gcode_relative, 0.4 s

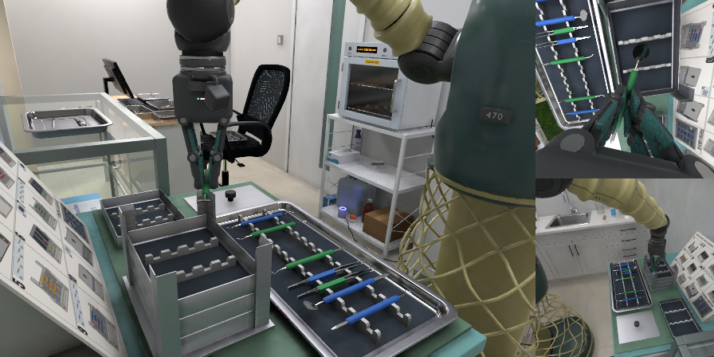R 806 -221 182, 0 0 -100, 80 -61 0, 9. Camera 1109 224 375, -66 -67 -35, -72 69 3

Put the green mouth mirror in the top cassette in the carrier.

G91 G1 X86.6 Y37.3 Z-18.5 A-0.2 B-0.2 C21.8 S6.3
